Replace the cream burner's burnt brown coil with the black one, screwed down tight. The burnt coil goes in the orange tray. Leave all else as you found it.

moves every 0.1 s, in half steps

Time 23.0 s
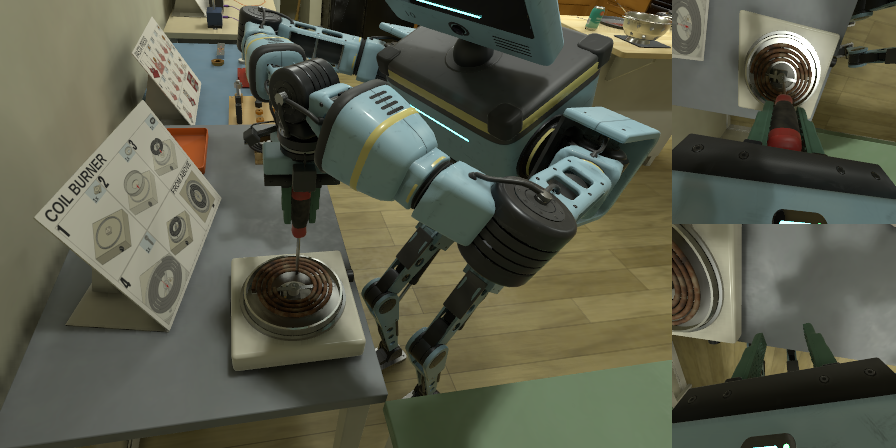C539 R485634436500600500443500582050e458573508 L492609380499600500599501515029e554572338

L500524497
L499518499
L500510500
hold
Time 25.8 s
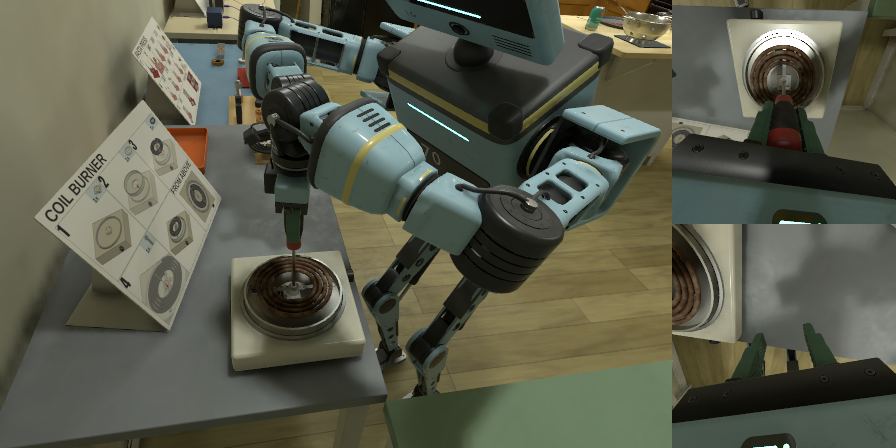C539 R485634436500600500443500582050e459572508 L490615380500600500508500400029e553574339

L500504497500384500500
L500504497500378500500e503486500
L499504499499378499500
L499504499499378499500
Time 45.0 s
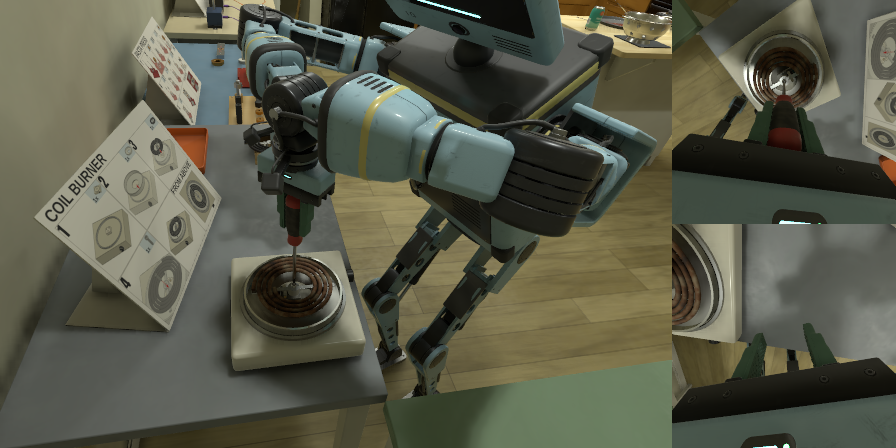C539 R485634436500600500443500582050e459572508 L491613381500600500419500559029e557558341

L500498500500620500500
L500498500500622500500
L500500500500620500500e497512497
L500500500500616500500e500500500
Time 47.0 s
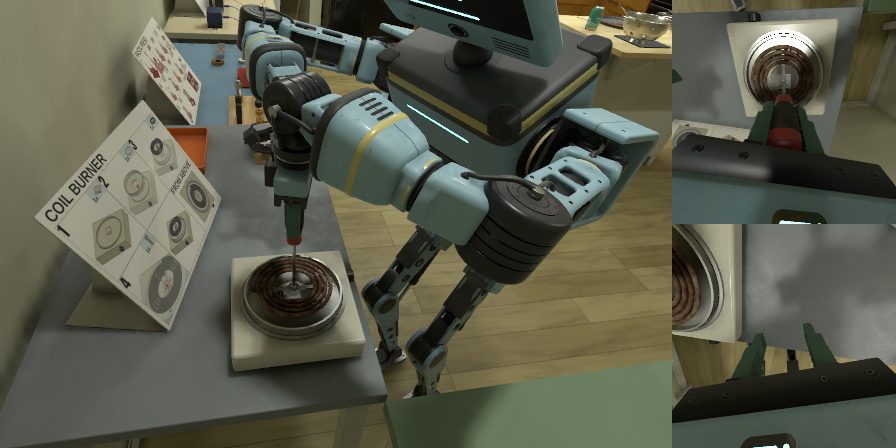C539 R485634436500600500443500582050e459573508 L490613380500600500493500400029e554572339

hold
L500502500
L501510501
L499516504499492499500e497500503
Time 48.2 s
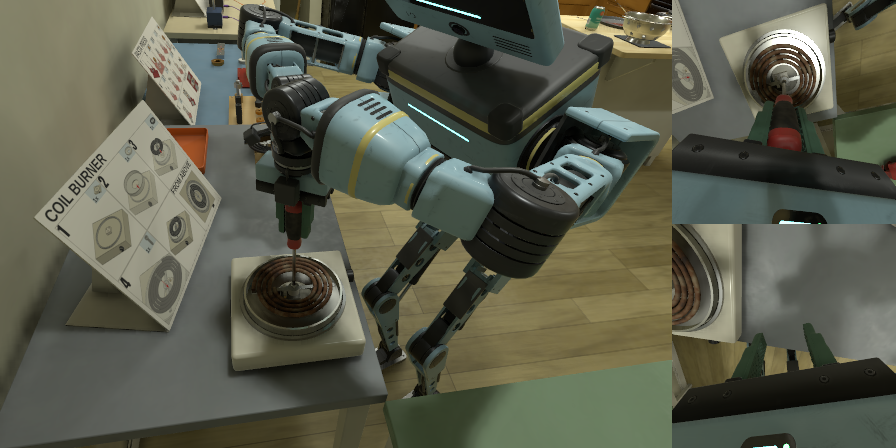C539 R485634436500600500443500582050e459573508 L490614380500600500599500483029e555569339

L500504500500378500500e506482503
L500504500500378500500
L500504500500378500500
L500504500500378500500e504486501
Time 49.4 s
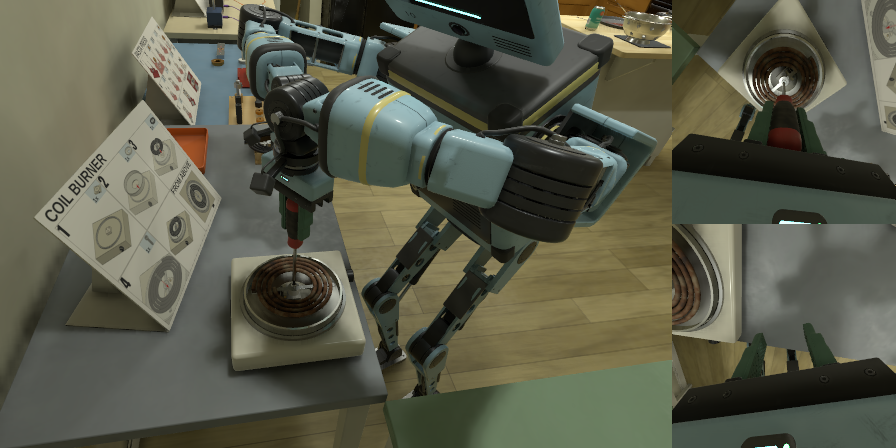C539 R485634436500600500443500582050e459573508 L491614381500600500418500558029e557558342

L499504499499380499500e502478510
L500502497500388500500
L500496497500436500500
L503488500499490501500
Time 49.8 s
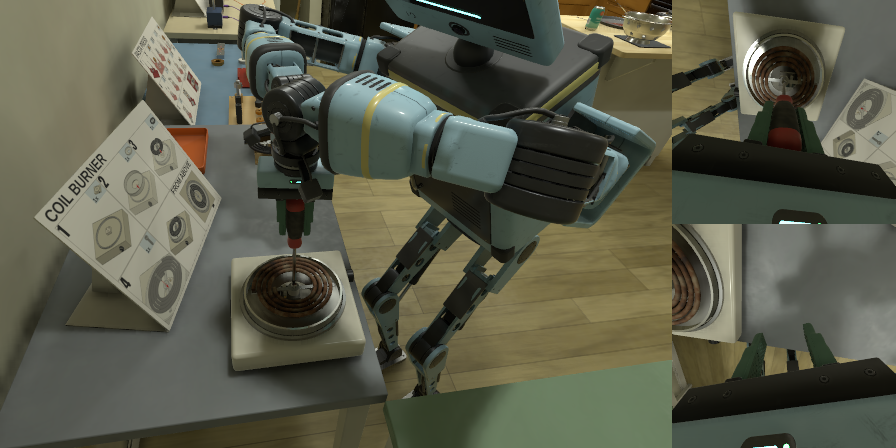C539 R485634436500600500443500582050e459573508 L490614381500600501401500490029e557555343

L501486501497534500500
L499492501499562499500e497506500
L500498500500588500500e498510496
L500500500500608500500
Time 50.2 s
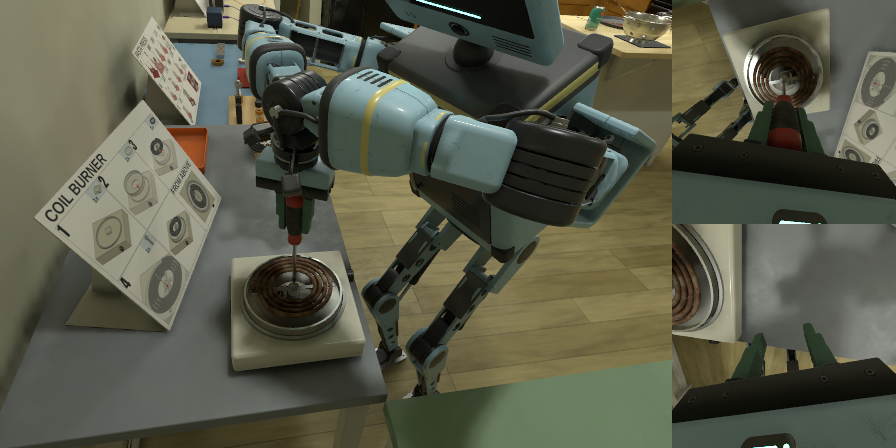C539 R485634436500600500443500582050e459573508 L491612381500600500405500531029e557555343

L500500500500618500500
L499500499501620499500e494522495
L499500499501620499500
L500500500500622500500e496518496
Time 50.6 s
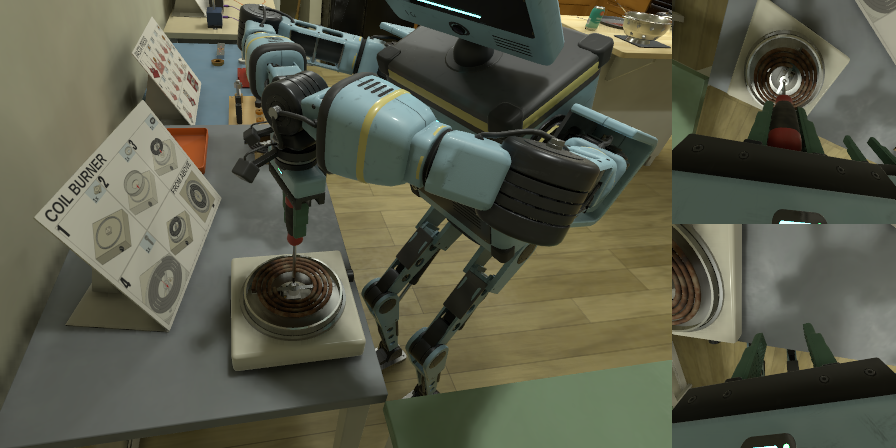C539 R485634436500600500443500582050e459572508 L490612380500600500464500593029e556560341

L500500500500622500500
L500498500500620500500e497514497
L500500503500620500500
L500500500500622500500e496514499
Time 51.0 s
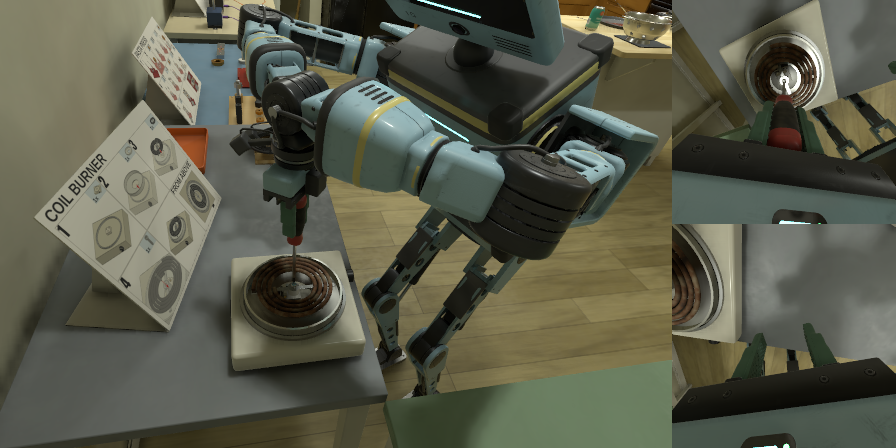C539 R485634436500600500443500582050e459572508 L490612381500600500550500586029e555564340

L500500500500622500500
L500500500500618500500e496514499
L500500500500608500500
L499500501500592500500e497508500
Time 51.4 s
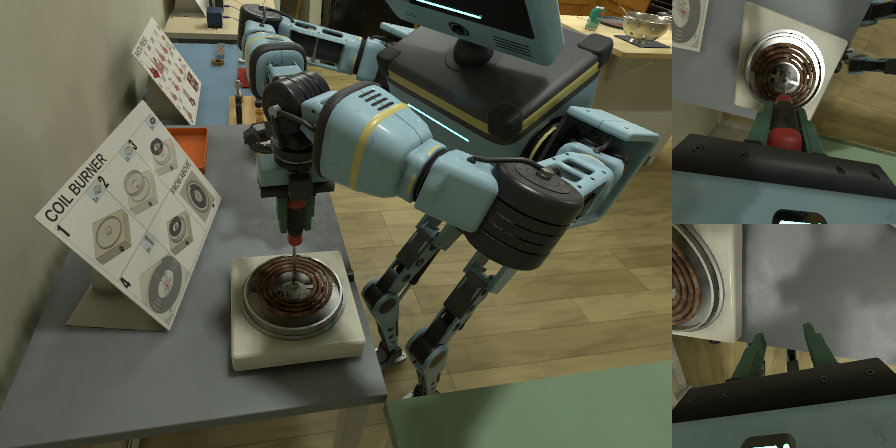C539 R485634436500600500443500582050e459572508 L490612380500600499598500518029e555567340

L500500503500556500500
hold
L500500500500504500500
hold
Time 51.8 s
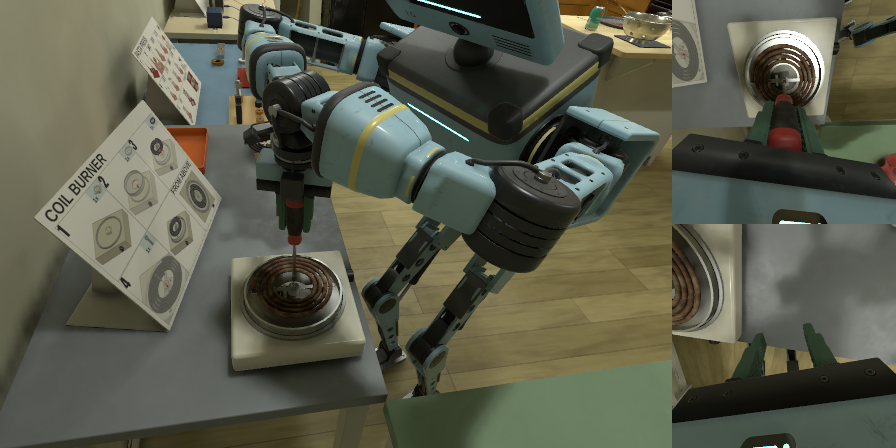C539 R485634436500600500443500582050e459572508 L490612381500600499600500493029e554568340

hold
L501508499
L501516499500494500500
L501514499500462500500
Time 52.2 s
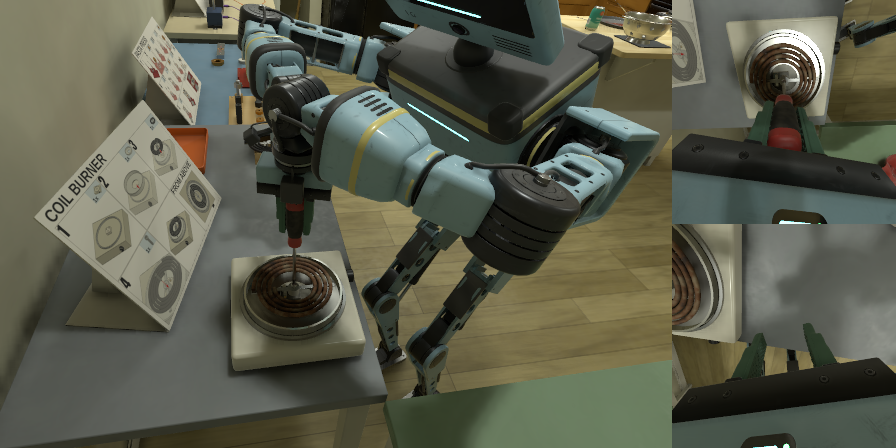C539 R485634436500600500443500582050e459572508 L490614381500600499600500494029e554569339

L500506500500428500500e501494499
L500504500500400500500
L500504500500386500500e504486501
L500504500500380500500
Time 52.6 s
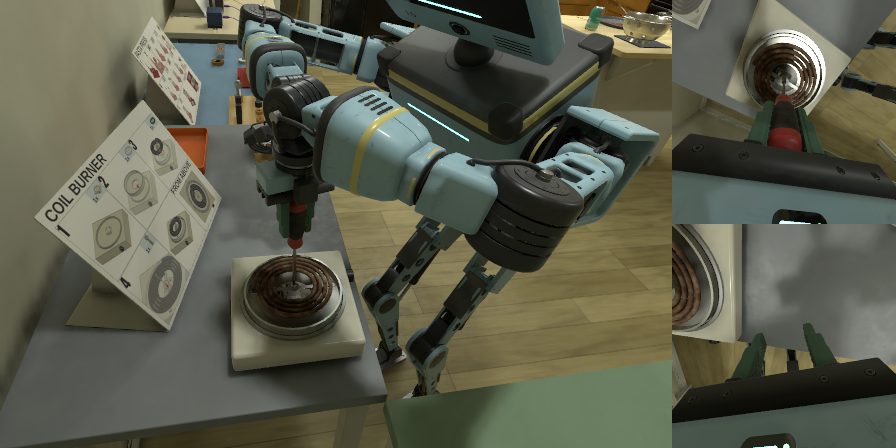C539 R485634436500600500443500582050e459572508 L491614381500600500582500557029e555567340

L500504500500378500500e503484503
L500504500500378500500
L500504500500378500500e502484504
L500504500500378500500
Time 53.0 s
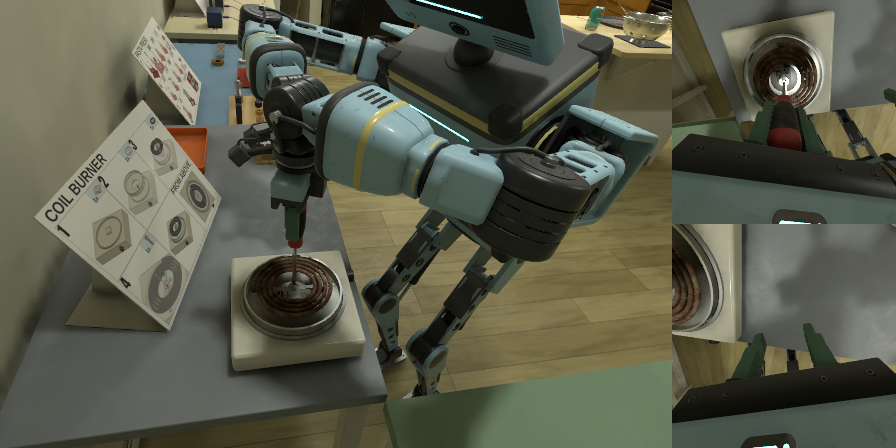C539 R485634436500600500443500582050e459573508 L491614381500600500506500600029e556563340

L500504500500380500500e504480504
L500504500500386500500
L500504500500398500500
L500504500500436500500
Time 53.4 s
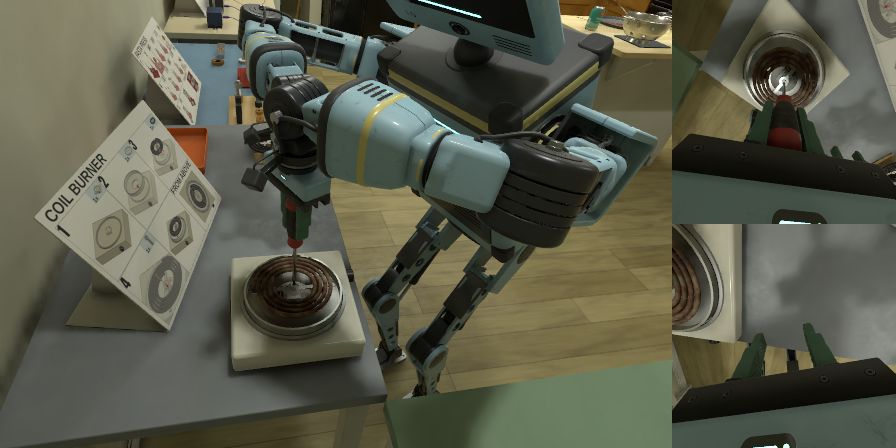C539 R485634436500600500443500582050e459572508 L491614381500600500431500572029e556560341

hold
hold
hold
L500498500
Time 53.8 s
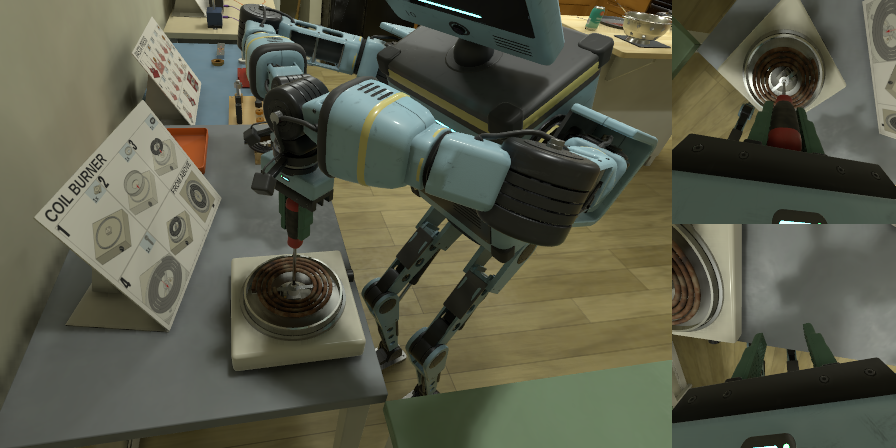C539 R485634436500600500443500582050e459572508 L491614381500600500423500564029e556560341

L500488500
L503470497e507478504
L510458493500500500500
L532462478
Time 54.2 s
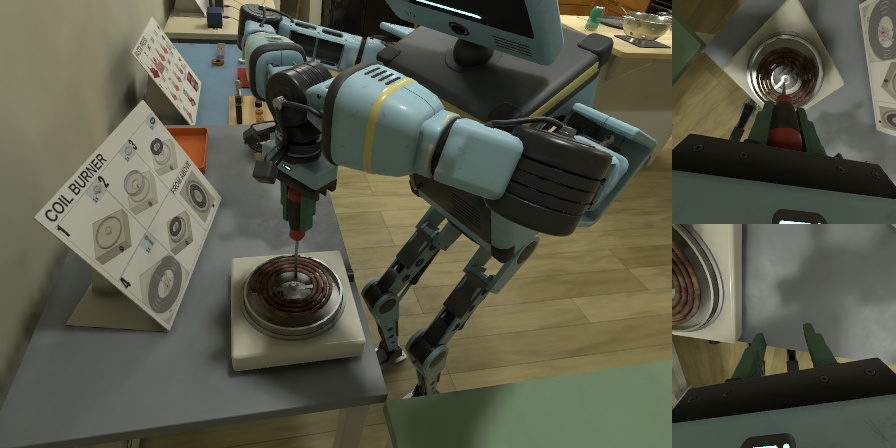C539 R485634436500600500443500582050e459572508 L492608380500600500424500564029e558556341

R500500497 L555472462
R502500483500504500500 L575482447
R505500463500508500500 L587488439
R506502435500516500500 L593492433e597502446
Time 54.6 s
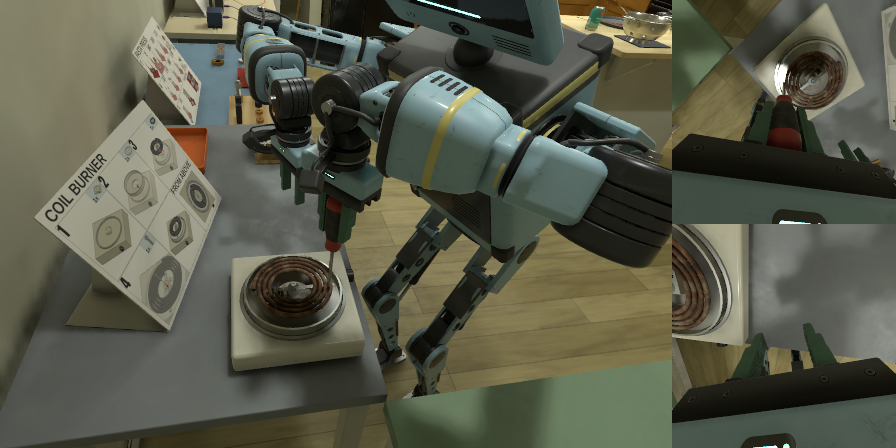C539 R485634430500600500447500585050e459572504 L509604368499600500424500564029e573556331

R509504409500522500474 L593492433e598504455
R509504394500524500500 L593492433e601510460
R509504388500526500500 L594492435e602520464
R511502386500526500500 L594490435e604524471
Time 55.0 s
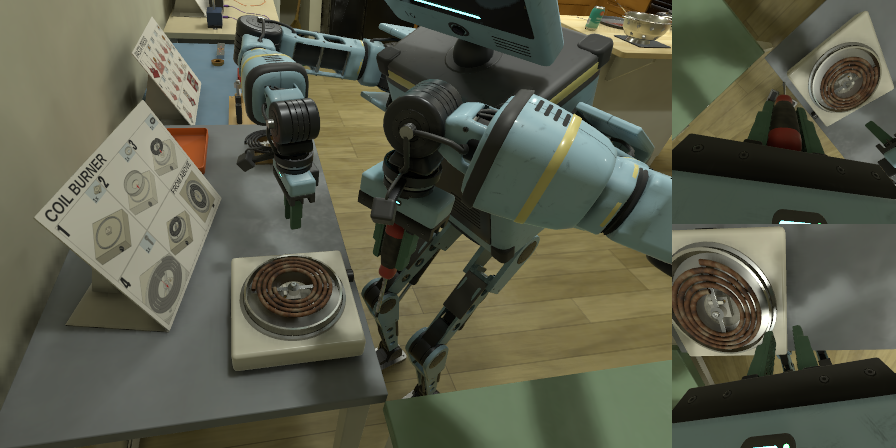C539 R487635407500600501464500593024e461572483 L529603354499600500424499565029e595558322

R511502386499526501500 L590490436e601524480
R511504392499526501500 L577492444e587520489
R508506401499524501500 L561494456
R505516428497516500500 L535496475
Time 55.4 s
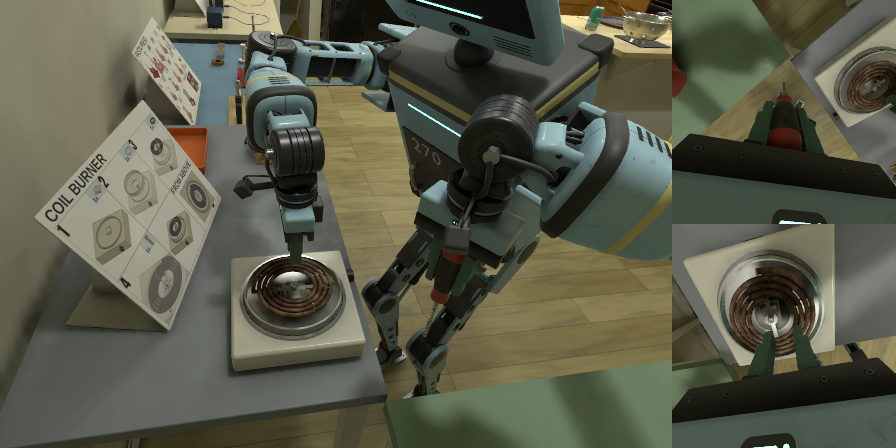C539 R490636385500600501481499598024e470574461 L545601344499600500424499564029e614563319

R502528458497510500500 L515498490
R498530482
R500526494500502500500
R500514500
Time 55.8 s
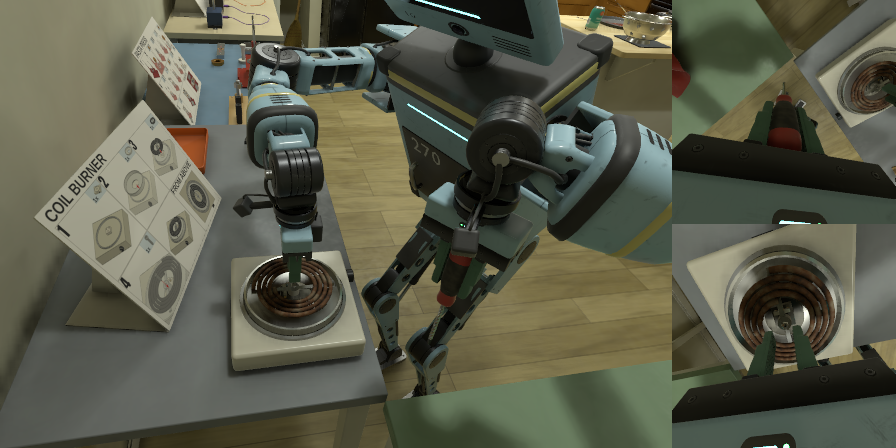C539 R490642382500600500484500599024e473578456 L546601343500600500424500565029e617564319

hold
hold
R500500500
R500502500
R500508500500498500500
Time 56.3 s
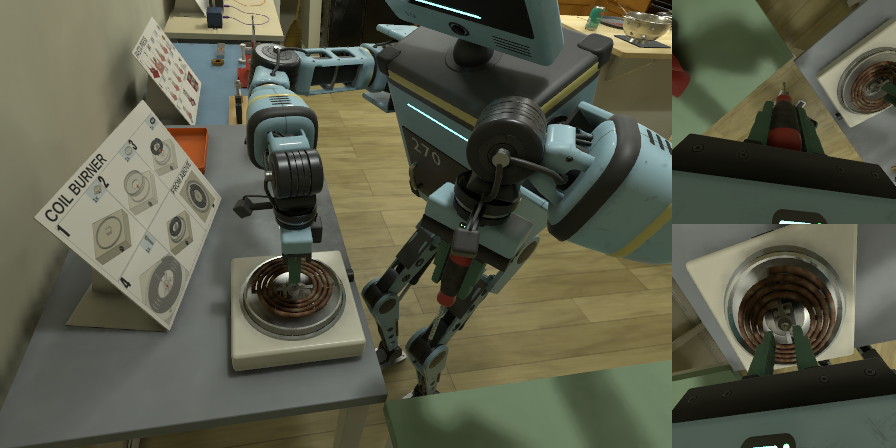C539 R490642382500600500484500599024e473578456 L546601343500600500424500565029e617564319

R500514500500496500500
R499520501500496500500
R499526501500496500500
R499526501500496500500e500508500
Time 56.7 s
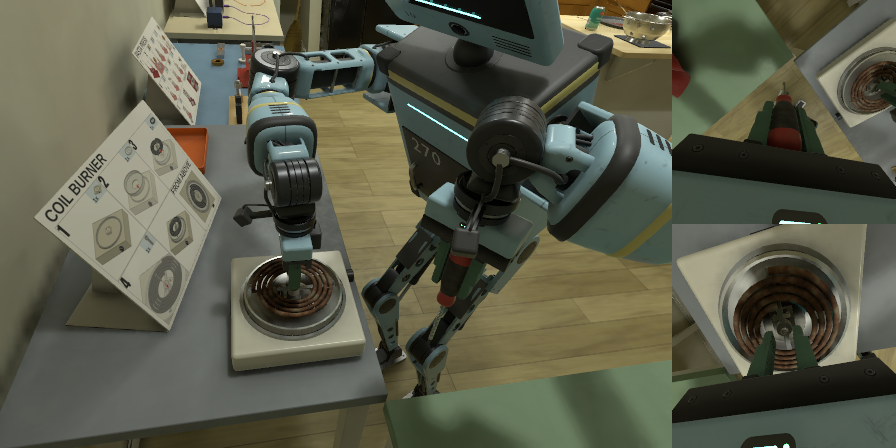C539 R490647382500600500481500598024e473581456 L546601343500600500424500565029e616564319

R500522500
R500516500
R500512500
hold
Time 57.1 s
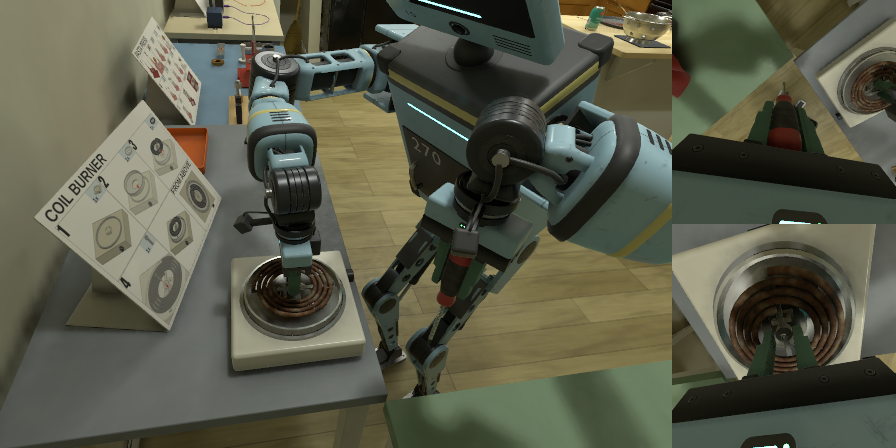C539 R490650382500600500480500598024e473582456 L546601343500600500424500565029e617564319

hold
R500500500500500500497
hold
R500500500500500500497
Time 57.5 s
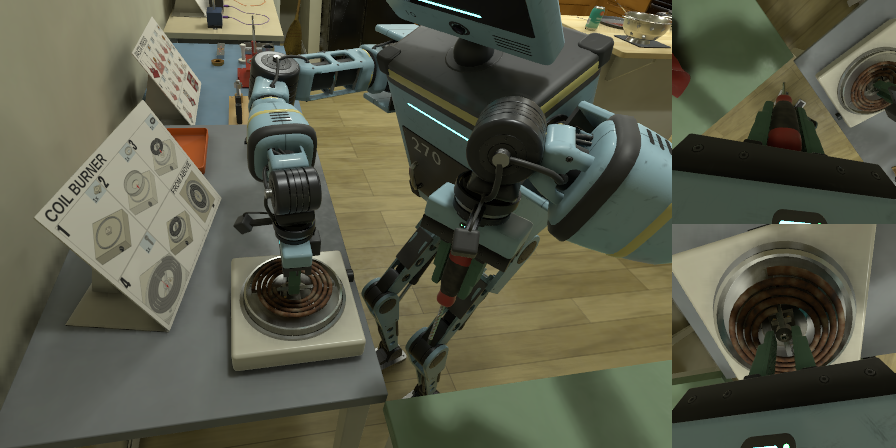C539 R490650382500600500480500598018e473582456 L546601343500600500424500565029e617564319

hold
R500500500500500500497
hold
R500500500500500500497
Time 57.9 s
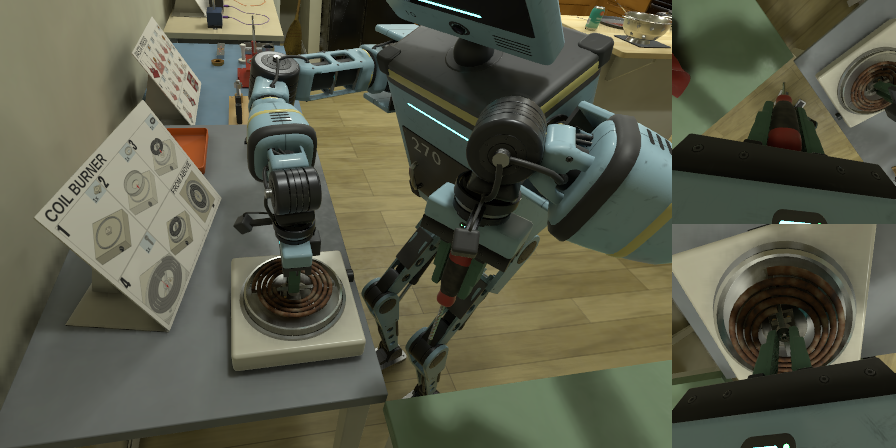C539 R490650382500600500480500598012e473582456 L546601343500600500424500565029e617564319

hold
R500500500500500500497
hold
R500498500500500500497
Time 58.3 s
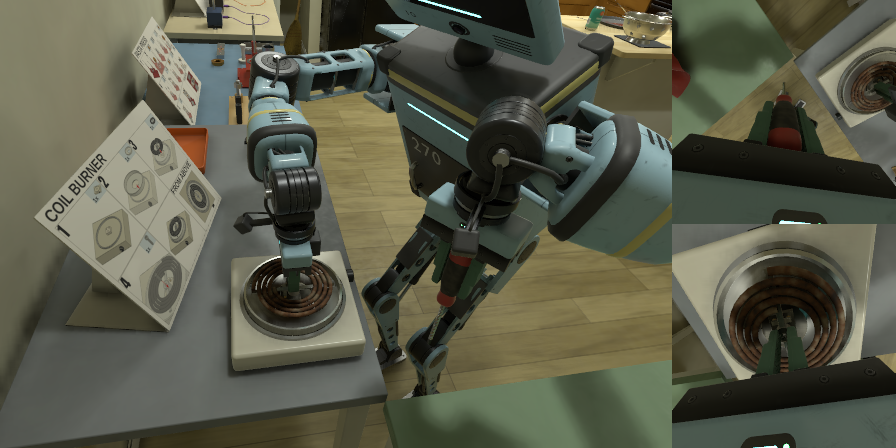C539 R490650382500600500480500598010e473582456 L546601343500600500424500565029e617564319

R500496500
R500492500
hold
hold
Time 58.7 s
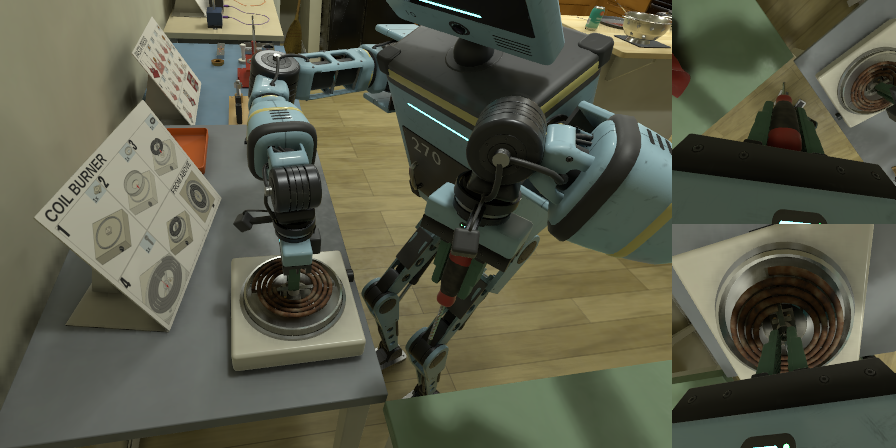C539 R490649382500600500480500598010e473582456 L546601343500600500424500565029e617564319

hold
R500496500
R500488500
R500480500
R500472500
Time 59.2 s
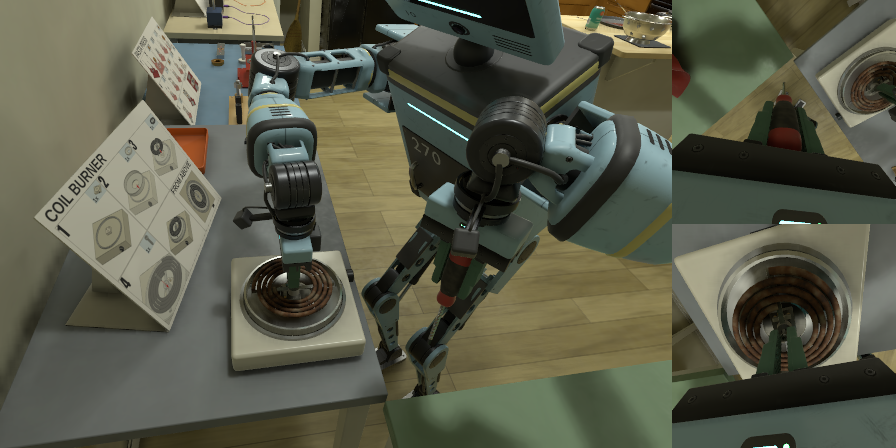C539 R490647382500600500480500598010e473580456 L546601343500600500424500565029e617564319

R500458503
R497450509
R491462530e484472532
R483482556e471478555
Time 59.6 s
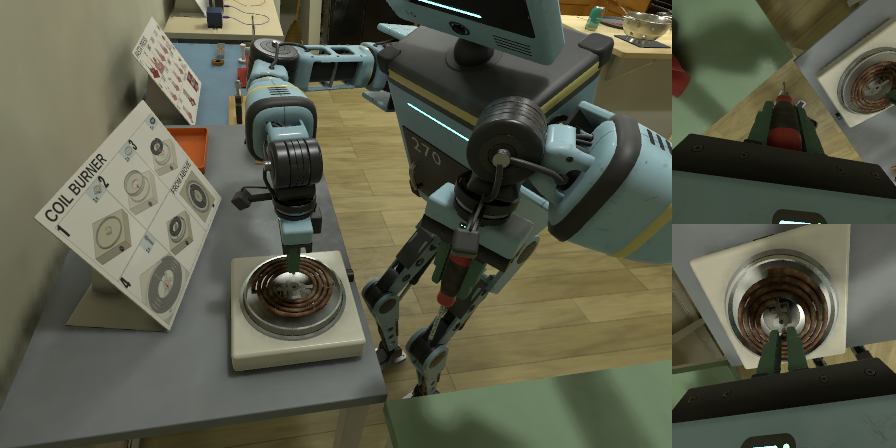C539 R489638384500600500480500598010e471575459 L546601343500600500424500565029e617564319

R474496583e460486578
R469500600
R468500607
R471504610
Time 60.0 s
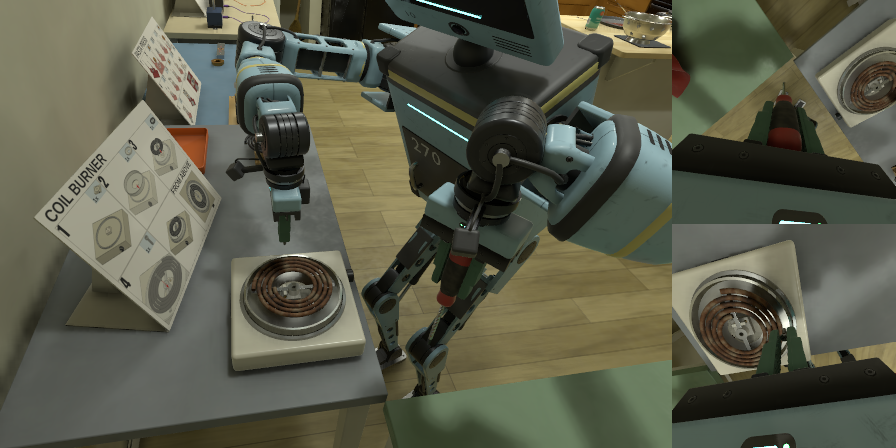C539 R483637404500600500480500598010e463574479 L546601343500600500424500565029e617564319

R471504610e475496611
R471502610
R472502611
R474504610
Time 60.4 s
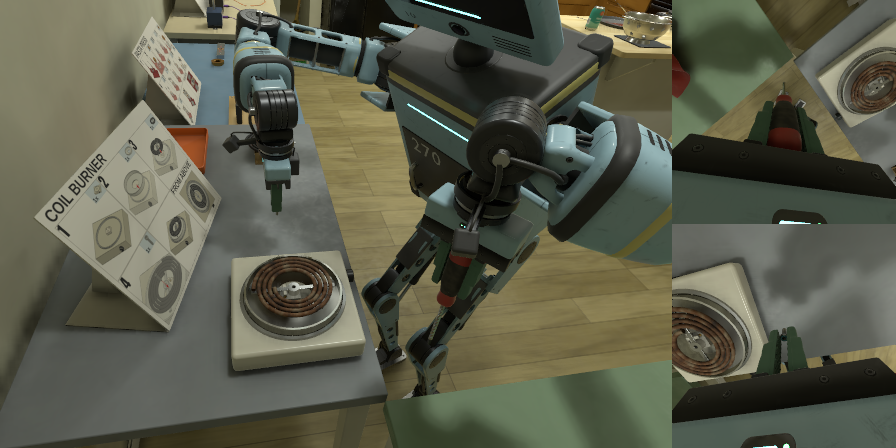C539 R476638428500600500480500598010e458574503 L546601343500600500424500565029e617564319

R474504610
R477502610e516506617
R477502610e526504615
R479502610e535508615
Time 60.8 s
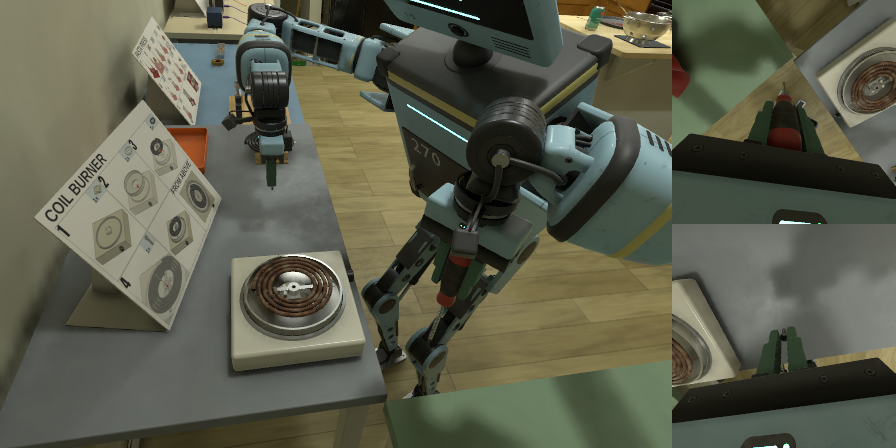C539 R471638452500600500480500598010e461576528 L546601343500600500424500565029e616564319

R479502610500502500500
R479502610
R481502611501500501500
R481502611
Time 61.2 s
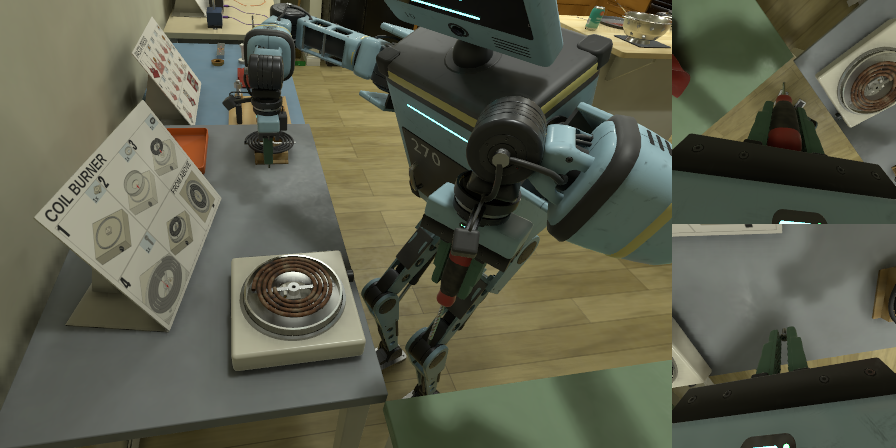C539 R466639475500600499481501598010e473580553 L546601343500600500424500565029e616564319

R484502611
R484504611
R485504612
R485502612
